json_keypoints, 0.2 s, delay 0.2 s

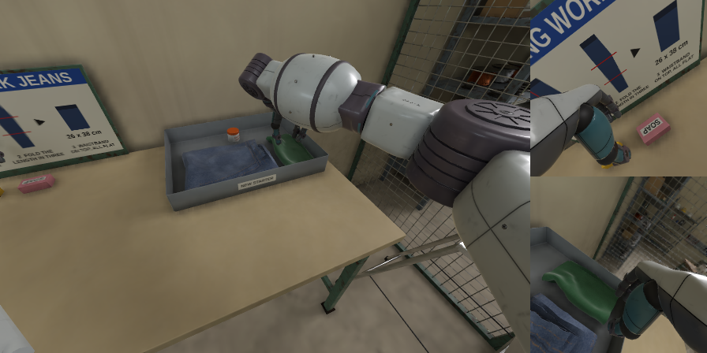R 825 272 952, 2 0 -100, 82 -57 2, 50, tips 21 23 153, 30 93 155, 6 94 155. L 250 1063 921, 0 0 -100, -66 -75 0, 65, tips 21 -15 153, 30 -100 155, 5 -101 154. Base. Head 29 41. Camera 231 40 1322, 66 36 -66, 48 -88 0
{"right": {"points": [822.5, 271.2, 1072.0, 796.1, 291.5, 951.5, 854.1, 251.6, 952.6], "thumb": [21.0, 22.7, 153.4], "index": [30.1, 93.3, 154.8], "middle": [5.6, 93.6, 154.8]}, "left": {"points": [249.8, 1063.2, 1040.7, 222.2, 1031.4, 920.6, 278.7, 1094.8, 920.8], "thumb": [21.1, -15.3, 153.3], "index": [30.3, -100.3, 154.6], "middle": [5.5, -101.0, 154.4]}, "base": [0.0, 0.0, 0.000], "head": [0.498, 0.721]}

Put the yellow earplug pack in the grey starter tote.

{"right": {"points": [822.6, 271.3, 1072.0, 796.0, 291.5, 951.4, 854.1, 251.6, 952.6], "thumb": [21.1, 22.4, 153.4], "index": [30.0, 93.4, 154.8], "middle": [5.7, 93.7, 154.8]}, "left": {"points": [199.9, 1109.2, 1016.4, 173.1, 1077.0, 896.2, 227.2, 1142.4, 896.6], "thumb": [21.1, -15.0, 153.3], "index": [30.3, -100.1, 154.6]}, "base": [-0.1, 0.1, 0.000], "head": [0.497, 0.722]}
